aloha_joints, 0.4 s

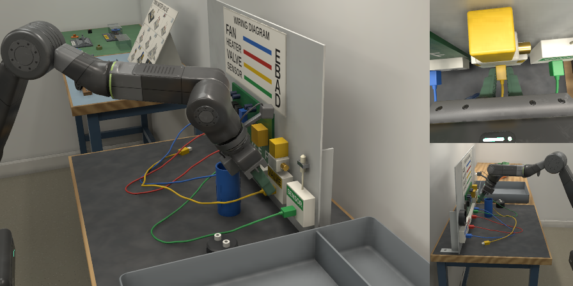R joints 25 47 48 15 57 -29, 723 -323 941, 51 0 -86, -1 -100 0, 17. Torso joints 320. Base. Camera 334 -1256 1470, 27 88 -39, 95 -31 -5
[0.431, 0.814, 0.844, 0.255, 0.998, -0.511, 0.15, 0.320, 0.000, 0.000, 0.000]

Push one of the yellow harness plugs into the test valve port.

[0.432, 0.812, 0.848, 0.256, 0.997, -0.512, 0.26, 0.320, 0.000, 0.000, 0.000]
